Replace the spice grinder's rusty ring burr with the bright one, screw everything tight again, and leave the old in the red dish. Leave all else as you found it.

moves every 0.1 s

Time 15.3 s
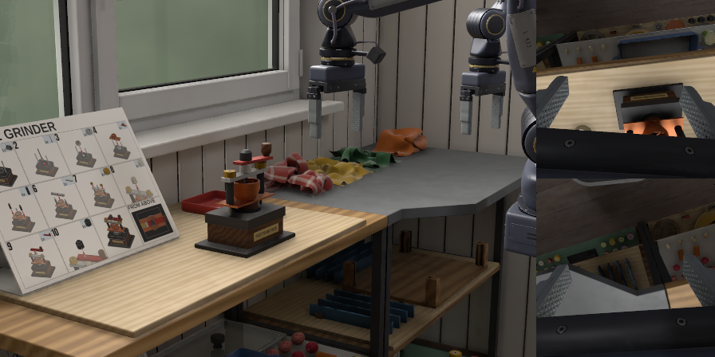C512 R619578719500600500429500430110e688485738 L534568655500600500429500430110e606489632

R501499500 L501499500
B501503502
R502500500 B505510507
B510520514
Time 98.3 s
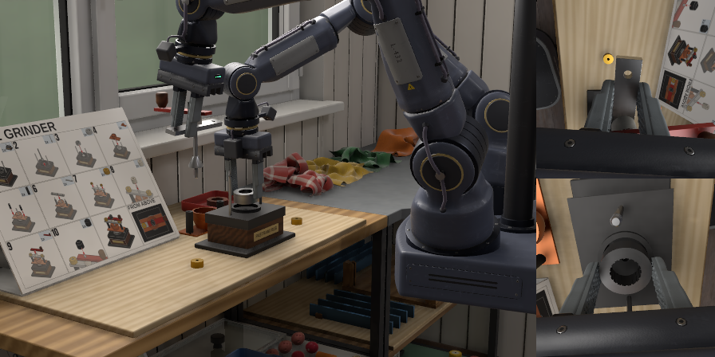C512 R490603672504600506584500445050e553510694 L463563621483598510418480554022e541490578

R501505501
R501505501
R501504500
R501502499
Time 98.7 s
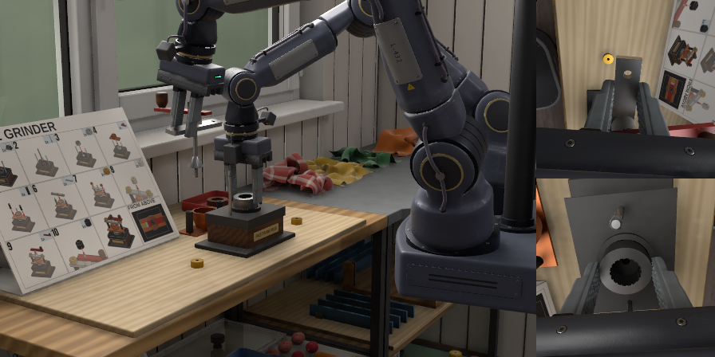C512 R489606672504600506584500445050e552511694 L463563621483598510418480554022e541490578

R501501499
R500500499499500500500
R500499499498500501500
R501500499497500502500
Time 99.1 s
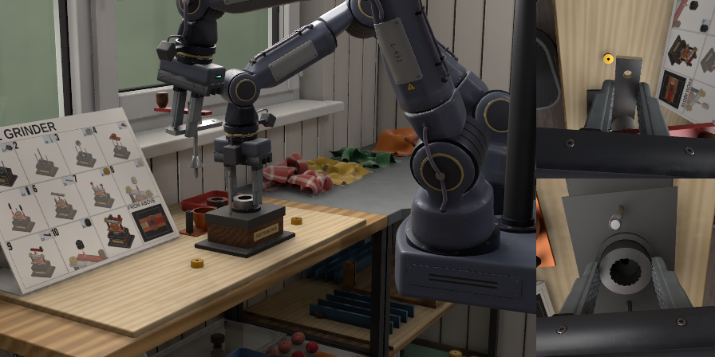C512 R489606672504600504584499445050e552511694 L464563621483598510418480554022e541490578

R501501500496500503500
R501502500496500503500
R501502500
R501500500499500501500
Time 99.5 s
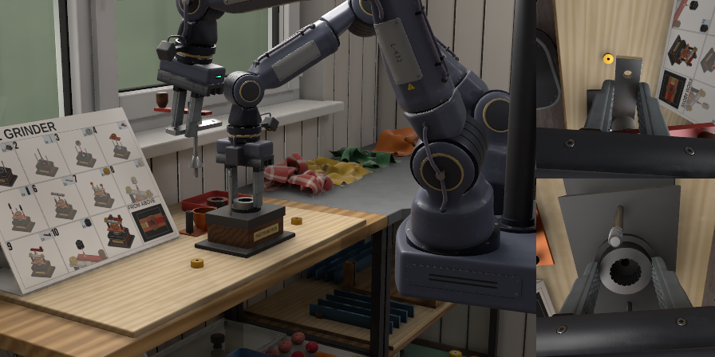C512 R490607672501600500584499445050e553510697 L464563621483598510418480554022e541490578

hold
hold
R501499500500500500517
hold
hold
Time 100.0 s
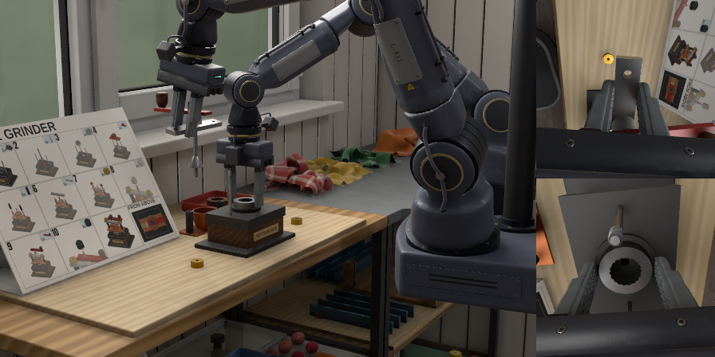C512 R489607672501600500584499445063e553510697 L463563621483598510418480554022e541490578

hold
hold
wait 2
R502500501
R502500502
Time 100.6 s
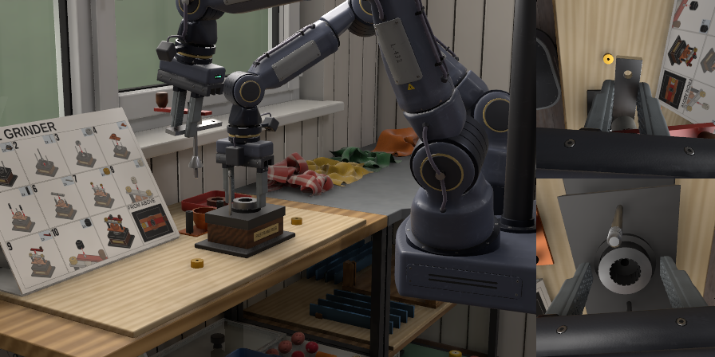C512 R490607672501600500584499445067e553510697 L463563621483598510418480554022e541490578

hold
hold
hold
R501489501500500500507
R500480502
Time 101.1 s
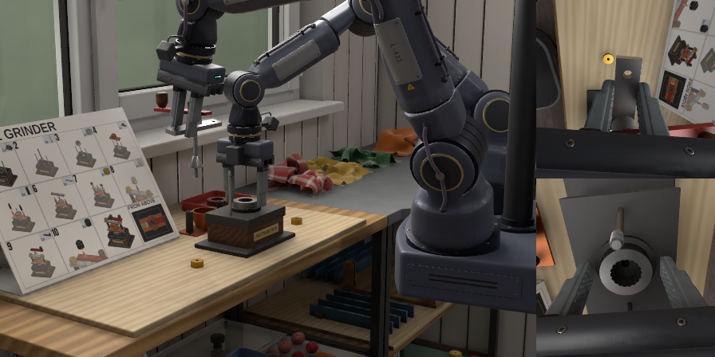C512 R490606672501600500584499445067e554510697 L463563621483598510418480554022e541490578

R495483508
R488492517
R479502527
R472510534
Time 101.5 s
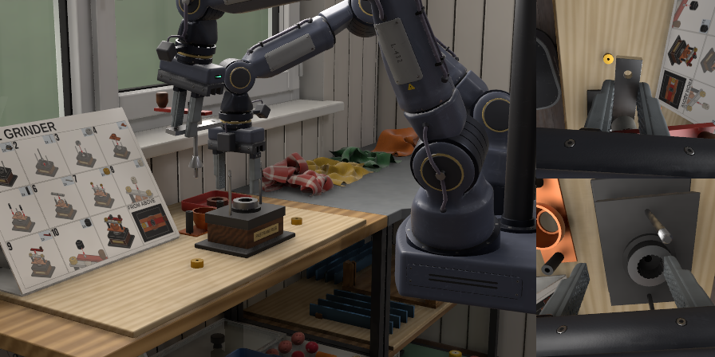C512 R484602679501600500584499445074e552512700 L464563621483598510418480554022e541490578

R469513539500501501500
R469513540
R474510535
R480508527
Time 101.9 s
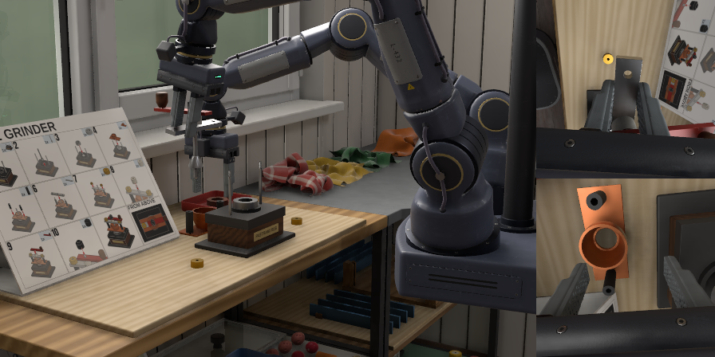C512 R470608696501600499583499444074e544525704 L463563621483598510418480554022e541490578

R490504514
R498501504
hold
hold
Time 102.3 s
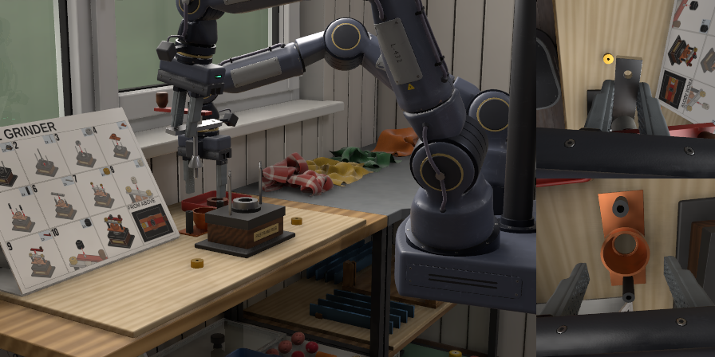C512 R467609699500600500583499444074e543528705 L464563621483598510418480554022e541490578

hold
R501499500
R501504500
R501513500
R501521501
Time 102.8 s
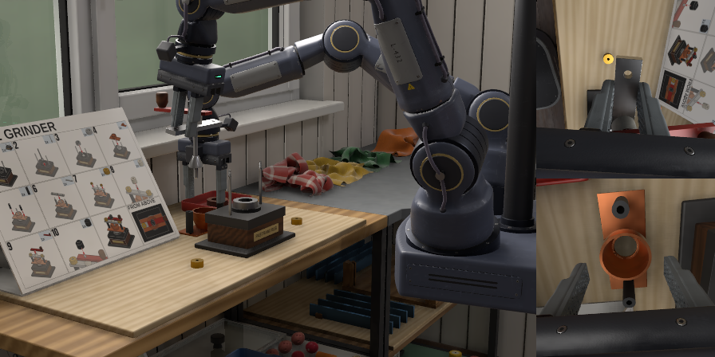C512 R467613699500600500583500444074e542529705 L463563621483598510418480554022e541490578

R501525501
R502525500
R502521499
R502516499500500500460
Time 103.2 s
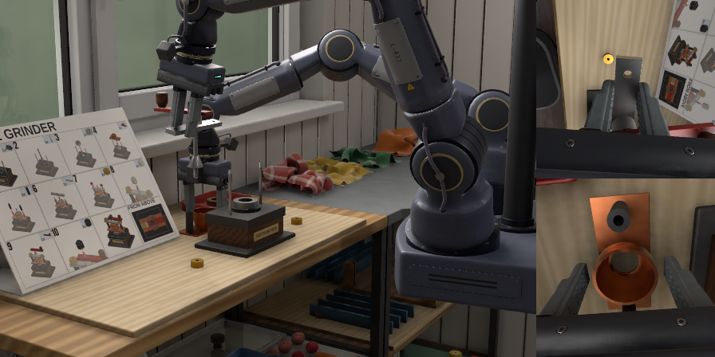C512 R467623699501600500583499444074e540534705 L463563621483598510418480554022e541490578

R501506500500500500460
R501500501500500501460
hold
R501499500
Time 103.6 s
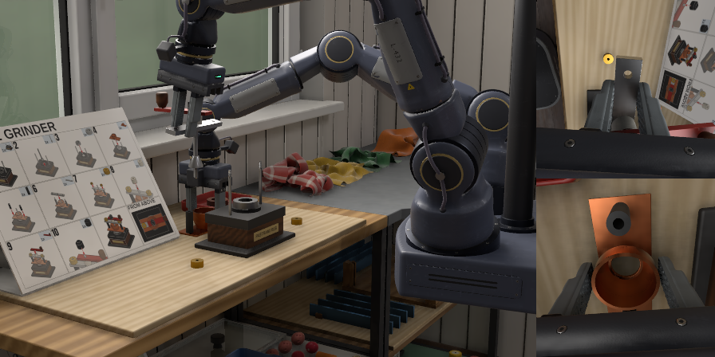C512 R467624699500600500583500444058e540535705 L464563621483598510418480554022e541490578

R501499500500500500460
R501499500500500500490
R501499500500500500490
R501499500500500500490
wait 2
R501490499
R503479498
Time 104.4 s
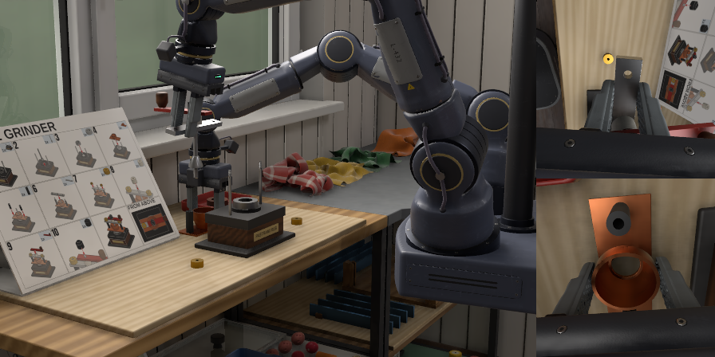C512 R467623699500600500583500445058e540534705 L463563621483598510418480554022e541490578

R506469494
R511465489
R513465486
R514466485
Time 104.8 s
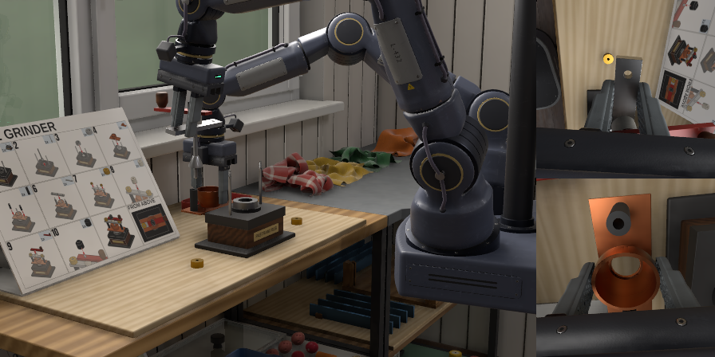C512 R471610695500600500583500445058e545524704 L464563621483598510418480554022e541490578

R515468485
R515467484500499500500
R515467484
R515467485
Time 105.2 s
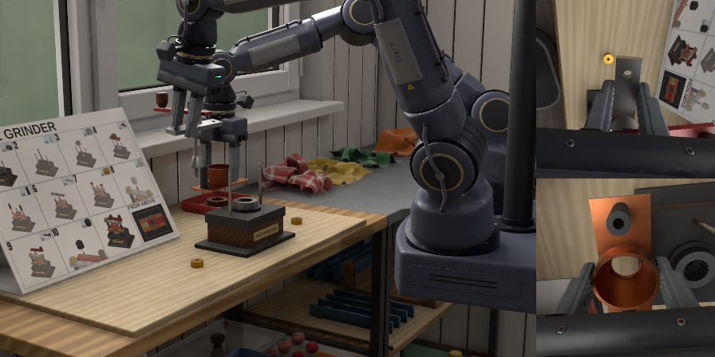C512 R477596688500600500584500445058e551514702 L463563621483598510418480554022e541490578

R515467485
R515469484
R518474480
R521481477
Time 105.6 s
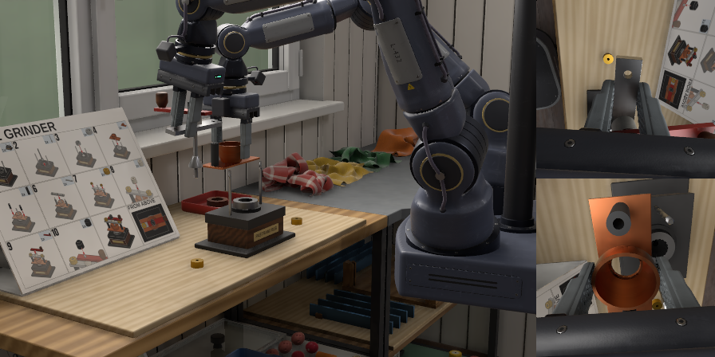C512 R483583680500600500584500445058e558506700 L463563621483598510418480554022e541490578

R520491478
R517497482
R510499490
hold
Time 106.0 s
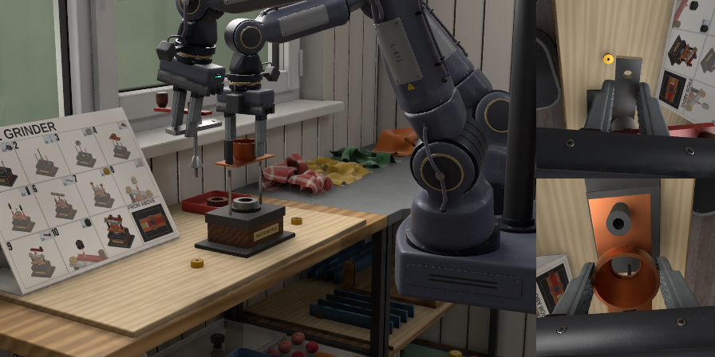C512 R490581672500600500584500445058e562502697 L463563621483598510418480554022e541490578

hold
hold
R502502501500499500500
R502506501
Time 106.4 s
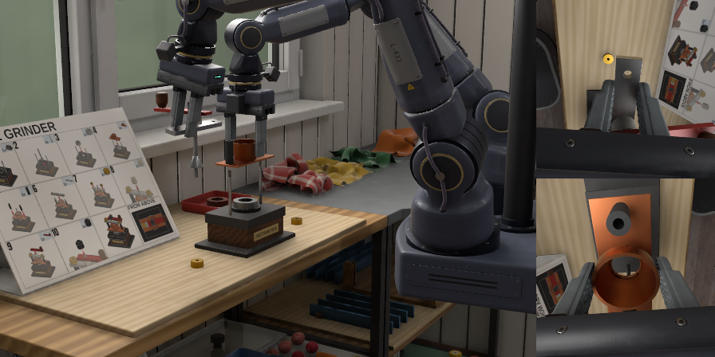C512 R490582672500600500584500446058e562502698 L463563621483598510418480554022e541490578

R501508500
R501509500
R501509501
R501509501
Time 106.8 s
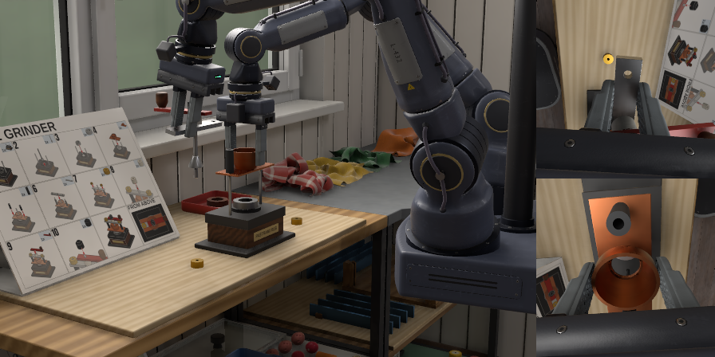C512 R490587672500600500584500446058e560503698 L463563621483598510418480554022e541490578

R502505501
hold
R501498500501500500500
hold
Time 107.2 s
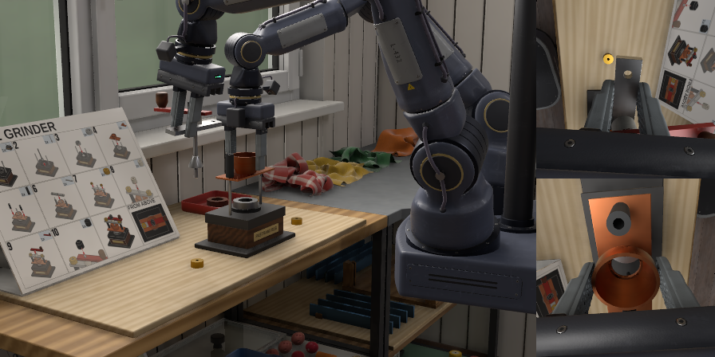C512 R490588672500600501584500446058e560504697 L463563621483598510418480554022e541490578

hold
R502509500
R502520500
R501524501
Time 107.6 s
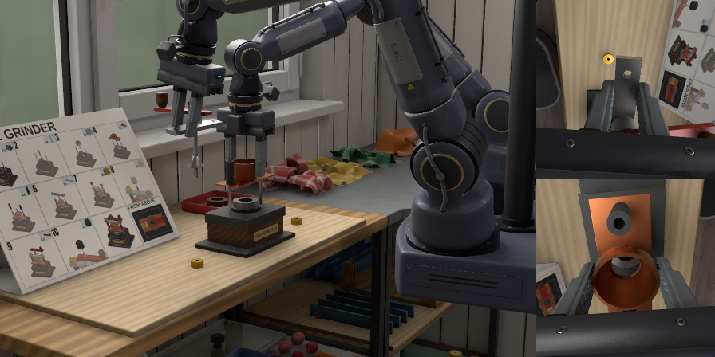C512 R490593672500600501584500446058e558505697 L463563621483598510418480554022e541490578

R501523501
R502518500
R502510500
hold
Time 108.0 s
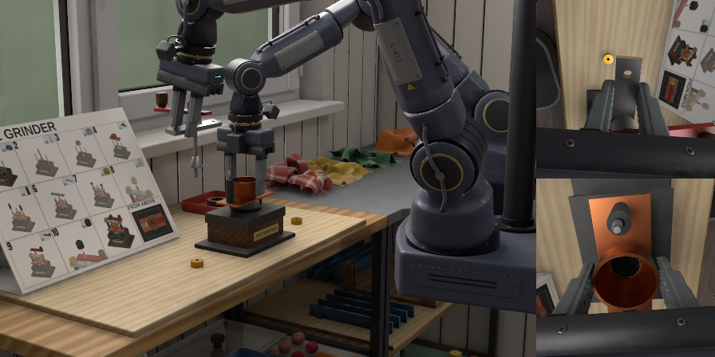C512 R490601672500600501584500446058e556508697 L463563621483598510418480554022e541490578

R501500501
hold
hold
R501500500500500500515
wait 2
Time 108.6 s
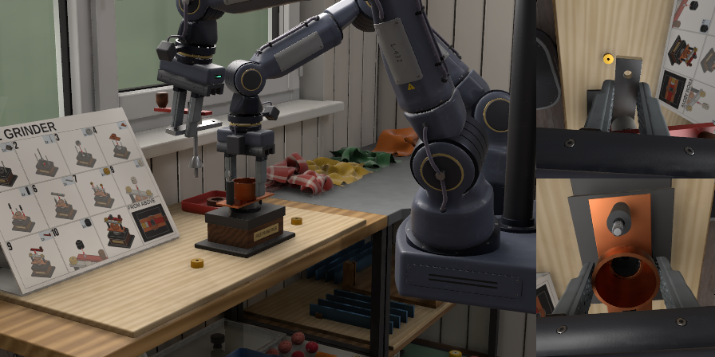C512 R490602672500600501584500446059e555508697 L464563621483598510418480554022e541490578

hold
hold
hold
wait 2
R501489501
